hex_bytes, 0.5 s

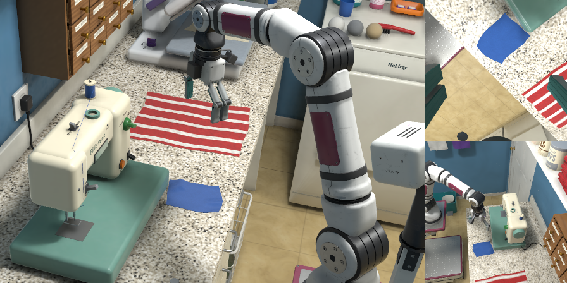R 45 817 1393, 1 100 -1, -58 1 81, 120. Camera 2011, 5 55 84, 100 -8 0

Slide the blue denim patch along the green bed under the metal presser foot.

72D8C6B678037F7386000
